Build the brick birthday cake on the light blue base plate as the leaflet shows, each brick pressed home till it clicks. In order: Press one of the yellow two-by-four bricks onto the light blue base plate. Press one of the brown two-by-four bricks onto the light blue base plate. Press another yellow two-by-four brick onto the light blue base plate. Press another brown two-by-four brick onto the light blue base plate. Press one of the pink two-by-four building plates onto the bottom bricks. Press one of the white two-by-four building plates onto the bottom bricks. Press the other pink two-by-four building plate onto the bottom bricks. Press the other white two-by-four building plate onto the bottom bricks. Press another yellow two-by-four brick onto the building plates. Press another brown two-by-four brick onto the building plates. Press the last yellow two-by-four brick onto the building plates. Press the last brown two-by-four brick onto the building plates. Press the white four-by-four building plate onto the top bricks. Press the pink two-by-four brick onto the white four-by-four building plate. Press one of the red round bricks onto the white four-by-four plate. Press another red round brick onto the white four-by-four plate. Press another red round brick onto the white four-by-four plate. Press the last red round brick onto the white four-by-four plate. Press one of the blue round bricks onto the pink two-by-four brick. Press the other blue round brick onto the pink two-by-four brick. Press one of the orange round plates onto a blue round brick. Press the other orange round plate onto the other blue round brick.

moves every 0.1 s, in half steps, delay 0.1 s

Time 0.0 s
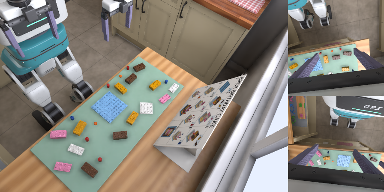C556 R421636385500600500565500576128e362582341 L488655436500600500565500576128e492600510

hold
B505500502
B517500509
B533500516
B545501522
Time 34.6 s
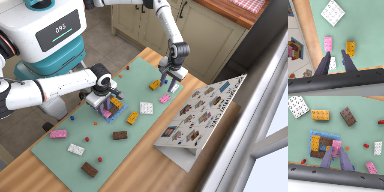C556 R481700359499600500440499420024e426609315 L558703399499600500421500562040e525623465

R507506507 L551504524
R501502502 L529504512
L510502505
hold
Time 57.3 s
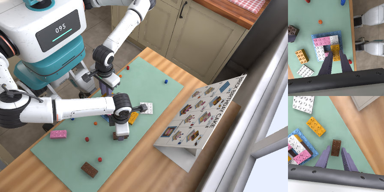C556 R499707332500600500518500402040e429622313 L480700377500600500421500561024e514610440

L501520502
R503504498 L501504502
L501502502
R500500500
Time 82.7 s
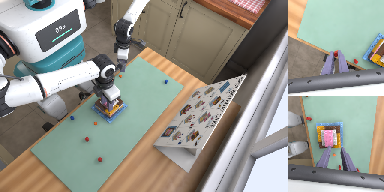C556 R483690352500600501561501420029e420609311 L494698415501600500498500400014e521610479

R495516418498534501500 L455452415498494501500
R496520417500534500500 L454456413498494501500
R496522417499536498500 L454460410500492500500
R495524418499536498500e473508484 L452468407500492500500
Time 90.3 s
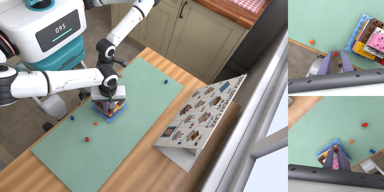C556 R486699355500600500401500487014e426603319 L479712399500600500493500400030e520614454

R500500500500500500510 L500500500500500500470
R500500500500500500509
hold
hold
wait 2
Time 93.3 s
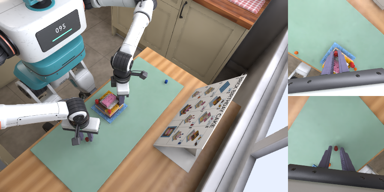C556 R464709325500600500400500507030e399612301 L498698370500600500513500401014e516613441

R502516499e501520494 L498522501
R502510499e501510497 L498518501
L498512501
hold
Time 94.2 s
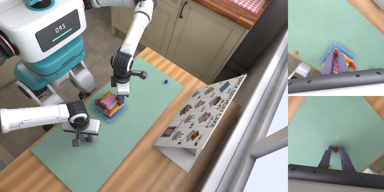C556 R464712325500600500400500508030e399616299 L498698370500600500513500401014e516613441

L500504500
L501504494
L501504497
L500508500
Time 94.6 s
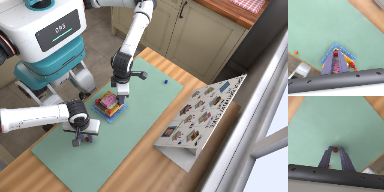C556 R464712325500600500400500508030e399616299 L498699371500600500513500401014e516613441

L500512500
L500514500
L500510500
L500504500
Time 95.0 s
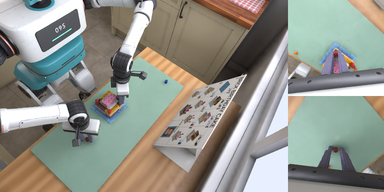C556 R464712325500600500400500508030e399616299 L498699371500600500513500401014e516613441

L500502500
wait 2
R500500500500500500470 L500502500500500500510
L500502500500500500509
hold
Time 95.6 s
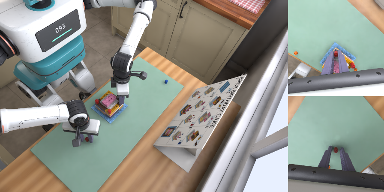C556 R464712325500600500400500508030e399616299 L498699371500600500513500401014e516613441

hold
hold
hold
R502490506500498500500 L500488500
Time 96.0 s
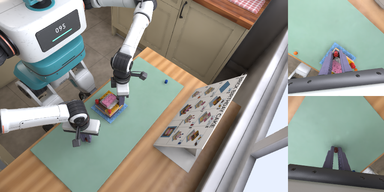C556 R464712325500600500400500508014e399616299 L498699371500600500513500401023e516613441

R506472517 L504466502
R513454539500496500500 L525464517500502500507
R521442563500492500500 L560484542500506500500
R526436578501492502500 L584506560501508502500e525504569
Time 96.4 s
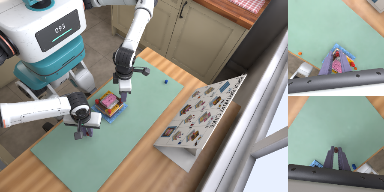C556 R466703334501600500400501504014e402612302 L504694375500600500511500401023e518611447

R527436587501492502500 L591514565501508502500
R527442590500492500500 L590514563500510500500
R528446589500492500500 L589516564499510498500
R531450592501492502500 L590516566499508498500
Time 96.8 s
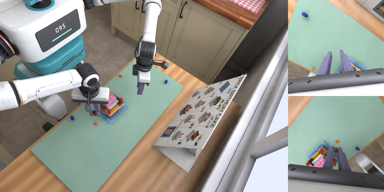C556 R472691351500600499400500498014e411606307 L521697387499600500505500400030e522614459

R533456595502492499500e556468554 L591516565502508499500
R532474598502490499500 L590516563502508499500
R532496598502490499500 L588518563500510500500
R527526583502492499500 L584518560500508500500
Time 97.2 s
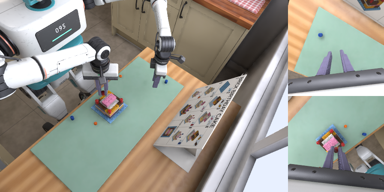C556 R479684375500600500400500491014e428599323 L544701404499600500497500400030e524620475

R517554556502494499500 L575516554502508499500
R508558528502496499500 L556512540
R504540509502496499500 L536508522501504497500
R501522502 L516506511
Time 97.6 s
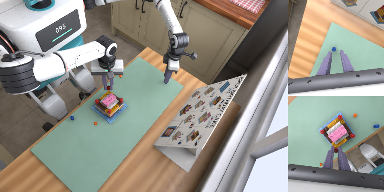C556 R482694383500600500401500487014e436604328 L556704413500600500493500400030e524623479

L505502504
hold
hold
L500500500
R500504500 L500506500
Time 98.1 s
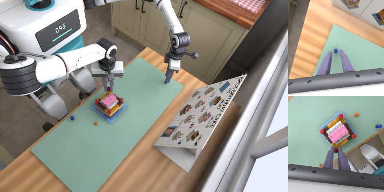C556 R482695383500600500401500486014e436604328 L557704413500600500493500400030e524623479

R502514499 L500518500e501502497
R502522499 L500528500e501504494
R500520500 L500528500
R500516500 L500524500
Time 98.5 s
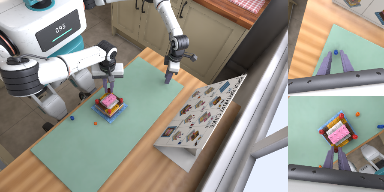C556 R482698383500600501401500487014e437606328 L557708413500600500493500400030e525623479

R500516500 L500518500
L500514500
R500506500
R500502500 L502504499
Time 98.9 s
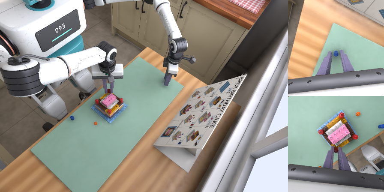C556 R482699383500600500401500487014e437606328 L557712413500600500493500400030e525625478

hold
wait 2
R500502500500500500510 L500498500500500500470
R500502500500500500509
L500500500
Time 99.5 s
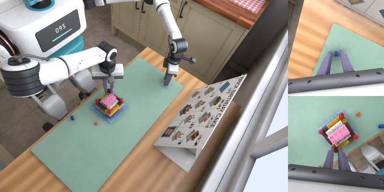C556 R482699383500600500401500487014e437606328 L557712413500600500493500400030e525625478

hold
hold
hold
R500488500 L493494497
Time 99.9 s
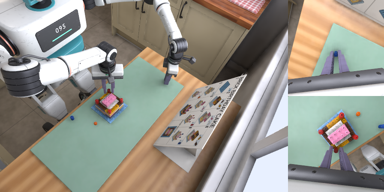C556 R482699383500600500401500487023e437606328 L557712413500600500493500400014e525625478

R500466500 L482482490500498500500
R485458488500490500500 L460470478500496500500
R458470465500476500500 L433466462500494500500
R439484449500466500507 L416466454501494502500
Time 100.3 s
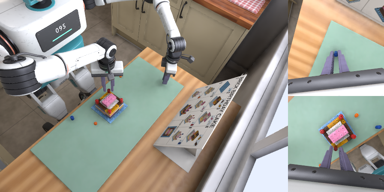C556 R480693381500600500402500481023e432603324 L551707410501600500495500400014e524622478

R433492443500464500500 L410468453501492502500
R434496445498464501500 L412468452499492503500
R434500445498464501500 L410470453499492503500e493472464
R434506445501464502500 L410470453500494500500e490468459
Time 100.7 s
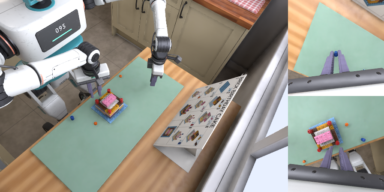C556 R467691370501600500409501458023e420603314 L534701400500600500500500400014e524618473

R434510445501464502500e425512458 L410470453500494500500e488472455
R435516447498464501500 L412472452499492503500e489476453
R439524449498464501500 L412474452499492503500
R446534456499466503500 L412476452500492500500
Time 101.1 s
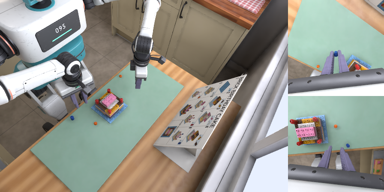C556 R451694357501600500427501432030e399608302 L512694389500600500506500400014e520610460

R457542466499468503500 L411476450500492500500
R474540478500476500500 L416480454500494500500
R489530490500486500500 L424484459499494503500
R498516497498494501500 L442492468
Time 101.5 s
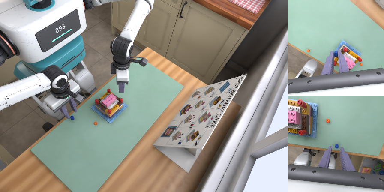C556 R443702350500600501441501419030e392614299 L495689379501600500511500401014e516607449

R501506502498498501500 L465502482498498501500
L486504493
L496502498
hold
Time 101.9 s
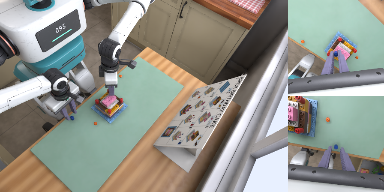C556 R443704350500600500444500417030e393615299 L486689375500600500513500401014e514606443

hold
R500512500 L500510500
R499524498 L500520500
R499530498 L500522500
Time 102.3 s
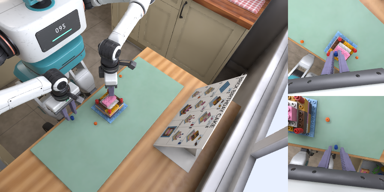C556 R443706350500600500444500417030e393616298 L486691375500600500513500401014e514607443

R500528500 L500518500
R500520500 L500516500
R500514500 L500516500
R502510499 L500510500
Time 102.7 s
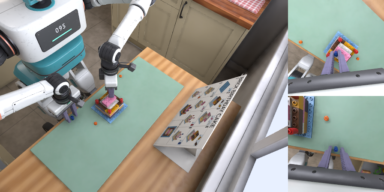C556 R443711350500600500444500417030e395618298 L486693375500600500513500401014e514608442

R502506499 L500506500
L500504500
hold
hold
L500500500
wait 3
R500500500500500500470 L500500500500500500510
L500500500500500500509
hold
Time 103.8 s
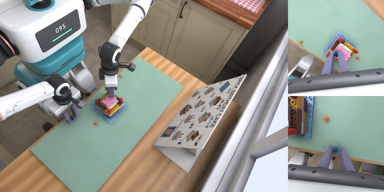C556 R443712350500600500444500417030e395619298 L486693375500600500513500401014e514608442

hold
hold
hold
R501494502500498500500 L500492500
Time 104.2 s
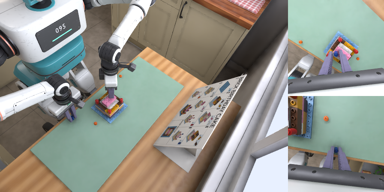C556 R443712350500600500444500417014e395619298 L486693375500600500513500401023e514608442

R504478502500492500500 L500470500
R515460505500484500500 L505460518500502500507
R535448511500476500500 L513480561500508500500
R554444518500468500500 L517508594500512500500
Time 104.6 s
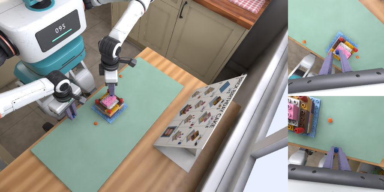C556 R447704351500600500454500411014e397615299 L487687380500600500510500401023e515605449

R565448523500464500500 L519526604500512500500
R567456523500464500500 L521536603502514499500
R571462521500464500500 L520542601503514501500
R574466524502464499500e557486530 L517544596501512502500
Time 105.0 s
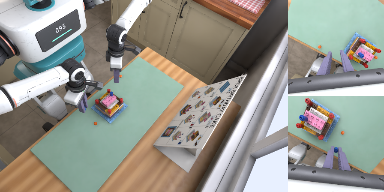C556 R461694356499600500480500402014e409611305 L491694403500600499500499400030e521609470

R574470524502464499500e557488533 L515546583500512500500
R572474523499466498500 L511540562502510499500
R566484522499470498500 L507530536
R554494518501476497500 L504518517503502501500
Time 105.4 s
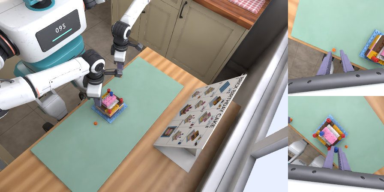C556 R475688361499600500503500400014e419609310 L494702417500600499494499400030e522614483

R534502509502484499500 L502508506
R515506502500492500500
hold
hold
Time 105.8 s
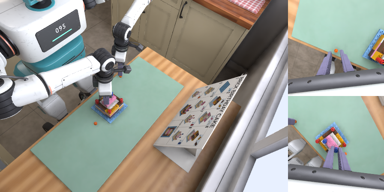C556 R482689363499600500513500401014e426611314 L494704418500600500493500400030e522615484

R500500500
hold
R500504500 L500506500
R500512500 L500518500
R500518500 L497530499e503506491
R500518500 L497532499
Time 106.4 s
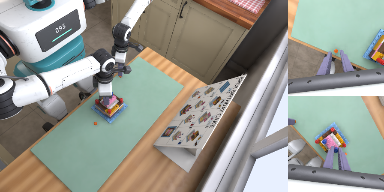C556 R482691363499600500513500401014e426612314 L494707418500600500493500400030e522616483

R500516500 L500528500
R502518499 L500522500
R500514500 L502516499
R500508500 L500510500
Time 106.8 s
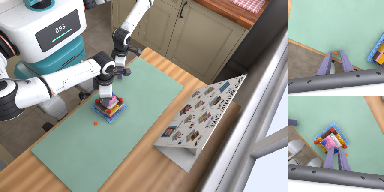C556 R482693363500600500513500401014e426613314 L494712418500600500493500400030e523618482

R500504500
R500502500
L502500499
hold
hold
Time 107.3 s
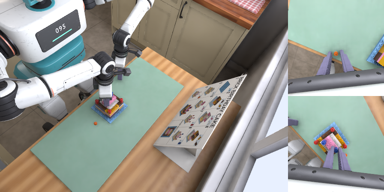C556 R482693363500600500513500401014e426613314 L494713418500600500493500400030e523619482

R500502500500498500510 L500500500500500500470
R500502500500498500509
hold
hold
